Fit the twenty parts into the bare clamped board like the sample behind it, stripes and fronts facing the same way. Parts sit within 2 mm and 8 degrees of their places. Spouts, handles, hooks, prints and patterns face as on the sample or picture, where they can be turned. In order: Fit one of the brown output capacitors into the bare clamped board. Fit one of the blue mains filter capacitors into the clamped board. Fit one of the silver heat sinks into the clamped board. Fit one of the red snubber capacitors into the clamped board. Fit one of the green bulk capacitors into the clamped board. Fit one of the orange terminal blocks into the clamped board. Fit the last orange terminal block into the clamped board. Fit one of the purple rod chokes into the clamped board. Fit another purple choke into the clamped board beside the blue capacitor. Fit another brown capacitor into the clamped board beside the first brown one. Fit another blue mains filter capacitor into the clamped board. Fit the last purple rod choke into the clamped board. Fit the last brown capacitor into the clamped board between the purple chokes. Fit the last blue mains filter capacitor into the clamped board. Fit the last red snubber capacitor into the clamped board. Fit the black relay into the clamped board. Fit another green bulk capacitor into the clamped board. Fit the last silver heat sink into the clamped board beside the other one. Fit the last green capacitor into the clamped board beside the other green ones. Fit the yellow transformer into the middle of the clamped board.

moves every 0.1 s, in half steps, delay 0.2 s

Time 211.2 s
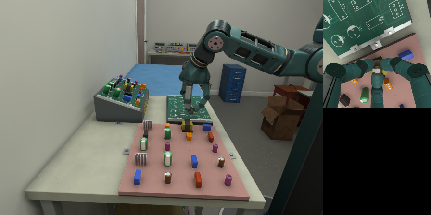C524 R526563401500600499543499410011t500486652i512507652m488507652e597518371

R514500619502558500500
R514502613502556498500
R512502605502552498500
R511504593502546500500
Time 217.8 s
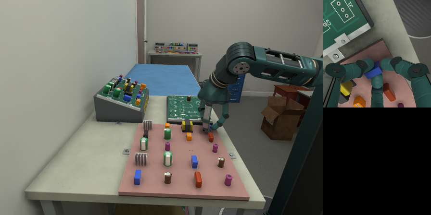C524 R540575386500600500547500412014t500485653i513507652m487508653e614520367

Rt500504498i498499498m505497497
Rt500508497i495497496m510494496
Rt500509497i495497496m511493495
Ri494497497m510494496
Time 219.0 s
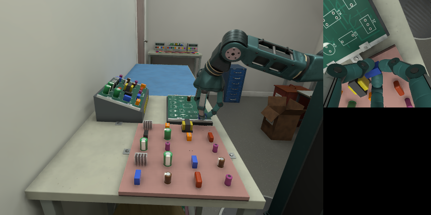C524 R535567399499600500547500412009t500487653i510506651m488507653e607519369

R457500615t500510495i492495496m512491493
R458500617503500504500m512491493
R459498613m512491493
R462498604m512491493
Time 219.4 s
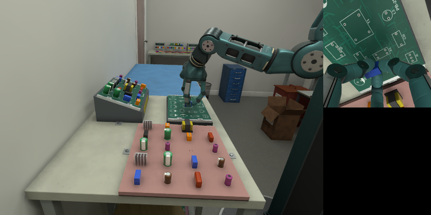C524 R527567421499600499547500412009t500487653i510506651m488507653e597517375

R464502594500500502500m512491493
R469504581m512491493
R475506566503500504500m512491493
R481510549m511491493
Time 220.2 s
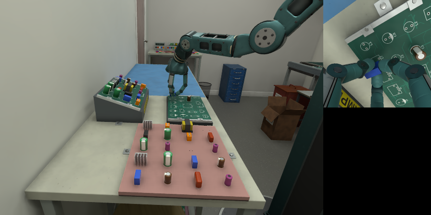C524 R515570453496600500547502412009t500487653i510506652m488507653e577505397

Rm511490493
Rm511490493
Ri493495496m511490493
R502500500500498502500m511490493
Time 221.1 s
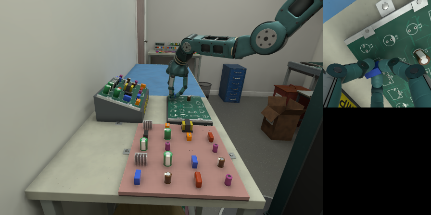C524 R515572453494600501549503413009t500487653i510506652m488507653e578506396

R500506500t499510495m511490493
Rt499510495m511490493
Rt499510495m511490493
Rt499510495m511490493
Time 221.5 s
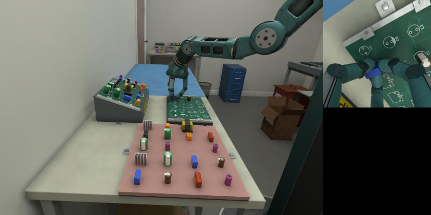C524 R515573453494600501549503413009t500487653i510506652m488507653e578506397

Rt499510495i494496496m511489493
Rt500505498i497498498m506495497
Rt500500501i500500501m501500500
Rt500499500i501500500m499500500
R500500500t500499500i501501500m499501500
Rt500498499i502501499m498501499
Rt500498499i503502500m498501499
R500492498t500491499i508505500m493504499
R500482498t500490500i510506501m491505500
R497468492500498500500m493504500
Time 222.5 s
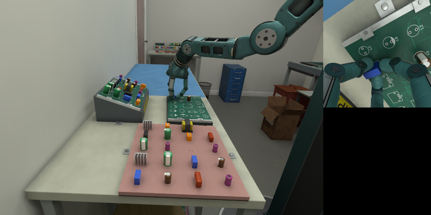C524 R516574453494600500549503413014t500484653i512507651m486508653e578506397

R491456481500496500500
R482452460502490500500
R473458433502484498500i501501500
R464470412499480496500
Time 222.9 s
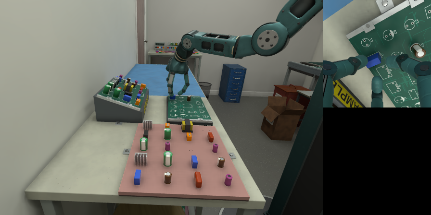C524 R514566450494600501551504414034t500474653i521512652m478513652e579507393

R456484399499478496500
R455494393499476496500
R455500393499476496500
R455502395500476498500
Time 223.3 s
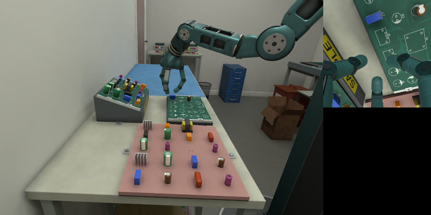C524 R506560430496600501564503423035t500474653i522513652m478513652e577509385

R455500393500476498500
R458504399500478498500
R461512408498480498500
R467524424498482498500
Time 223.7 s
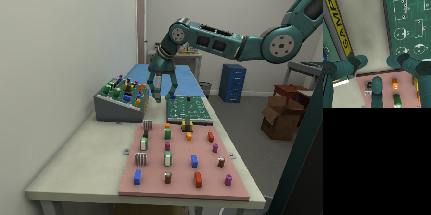C524 R496560407498600501577502436035t500474653i522513652m477513652e573508377

R473532439500486498500
R482538456500490500500
R489540475498494500500
R494534489
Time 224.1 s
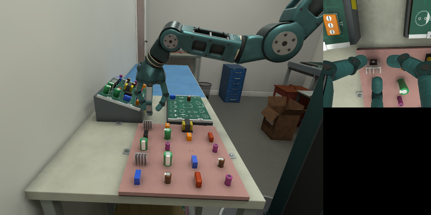C524 R490565392500600501584500445035t500474653i522513652m477513652e570507373

R497526496
R500516500
hold
hold
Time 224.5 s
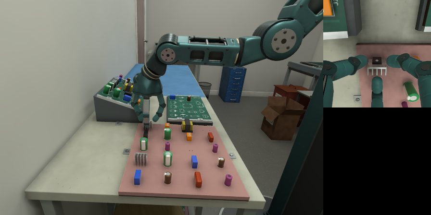C524 R488572388500600500585500448035t500474653i522513652m477513652e568506372

Rt500504500i498499500m502499500
Rt500506500i496498500m504498500
hold
Rt500506500i496498500m504498500
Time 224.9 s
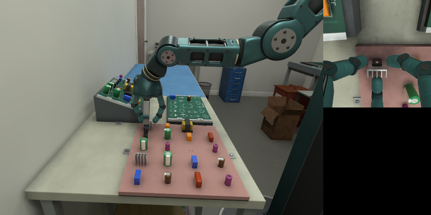C524 R488573388500600500585500448033t500476653i522512652m478513652e568506372

Rt500506500i496498500m504498500
Rt500506500i496498500m504498500
Rt500503500i496498500m501500500
Rt500503499i498499499m503498499
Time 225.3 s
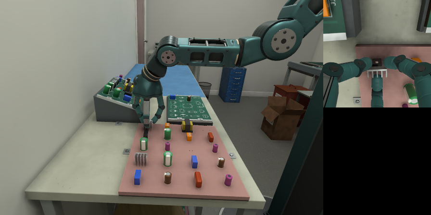C524 R488573388500600500585500448022t500483653i517510653m482510653e568506372

R502502500t500505497i494497497m508495496
Rt500506497m509495496
R500498500t500507497i494497497m510494495
R500488500m509495496
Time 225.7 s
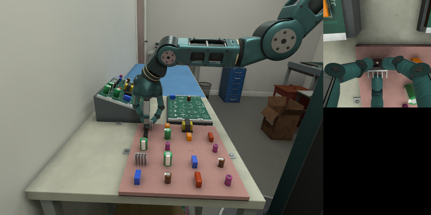C524 R488573389500600500585500448019t500485652i515509652m482510653e568506372

R503476504500504500500
R510468517500516500500t500505498
R519466532500534500500
R529474549500552502500
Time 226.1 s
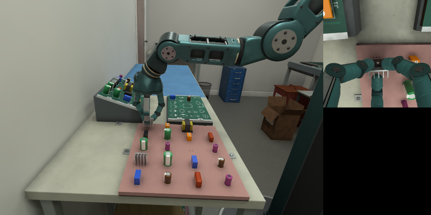C524 R489570389500600500584500445018t500486652i515508652m482510653e569506372

R537482562500564502500
R542492569500572500500
R542498569500574500500i494498498
R544500571500576500500i494499498
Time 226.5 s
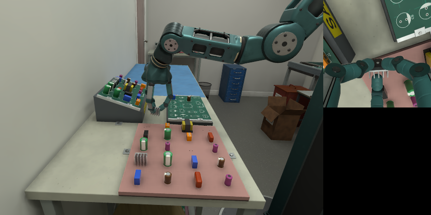C524 R496565401498600500554500416018t500486652i515508652m482510653e571507374

R544500571498576500500i494499498
R540500569498572500500i494499498
R537500566500568500500i494499498
R534502556500562500500i494499498m509494496
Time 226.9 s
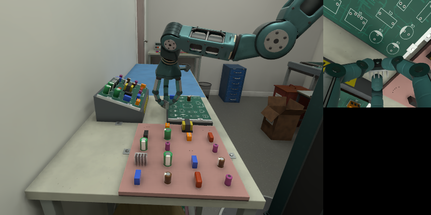C524 R506565418497600499493499400018t500486652i515508652m482510653e570506381

R531504548500552500500i494499498
R523508537498540500500i494499498
R516512528498530500500i494499498
R510518515500516498500i494499498
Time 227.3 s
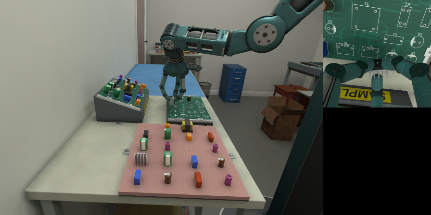C524 R513566428497600500457498410018t500486652i515508652m482510653e568503386

R503518504i494500498
Ri494500498
R500502498i494500498
Rt499504498i494500498
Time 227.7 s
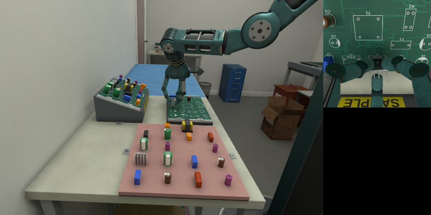C524 R514569431497600499448498415018t500486652i515508652m482510653e566501389

Rt499504498i494500498
Rt499504498i494500498
R500500502494506497500i494500498
R499502504489510493500i494500498
R499504504491506495500i494500498
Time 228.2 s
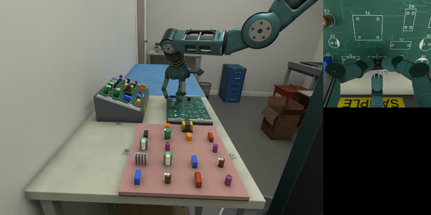C524 R514569431498600498446497416018t500486652i515508652m482510653e565500390

R500508502i494500498
R500510500i494500498
R500508500i494500498
Ri494500498
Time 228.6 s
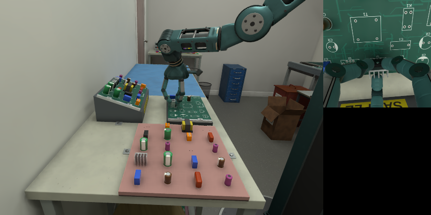C524 R514571432500600494444495417018t500486652i515508652m482510653e562497392

Ri494500498
Ri494500498
Ri494500498
Rt500503499i496500499m507495497
Rt500501500i498500500m503498499
R500502498t500499500i501500500m499500500
R500500498t500499500i501501500m499501500
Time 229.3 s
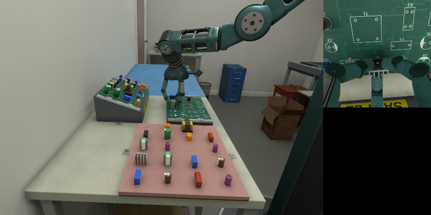C524 R514571432500600494444495417020t500485652i515509652m481511653e562496393

Rt500498500i502501500m498501500
R500500500t500497500i503502500m498501500
R500498500t500492500i506503500m495503500
R500488500m497502500
R502476498i503502500m499501499
R505464489500498500500t500498500m502499499
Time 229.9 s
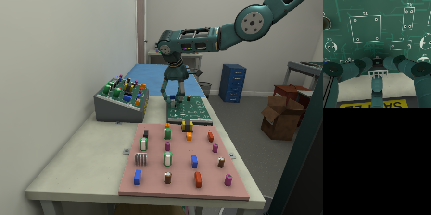C524 R514571432500600494444495417029t500479652i519511652m478513653e562497392

R509458477500494500500
R517464461502488500500
R523474448502484500500
R527482434502482500500
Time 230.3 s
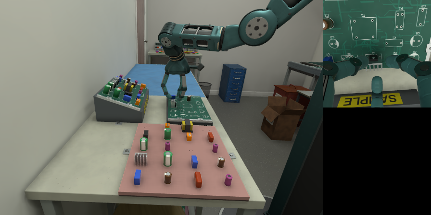C524 R515564429500600494446495416032t500476652i521512652m478512652e565500390

R532488421502478502500
R538496406502474502500
R542500395502472500500
R545500389502470500500
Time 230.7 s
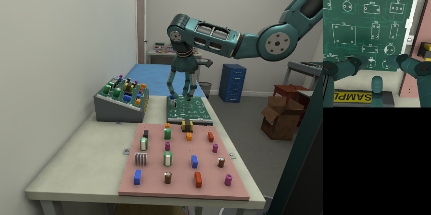C524 R521559415500600496458497409032t500476652i521512652m479512652e576509380

R545502389502468500500
R544510397500470500500
R540522408500474500500
R528538427500480500500
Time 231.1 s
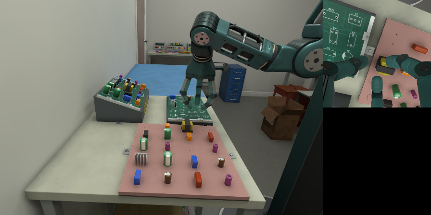C524 R532559388500600499483499401032t500476652i521512652m479512652e595517367

R519548449500486500500
R509550475500492500500
R503548494
R500536500
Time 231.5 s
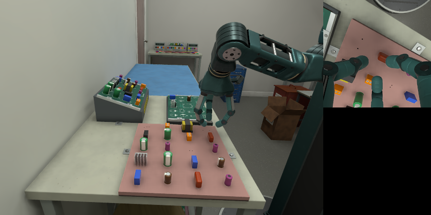C524 R538568374500600501497501400032t500476652i521512652m479512652e602519365

R500524500
R500512500
hold
hold
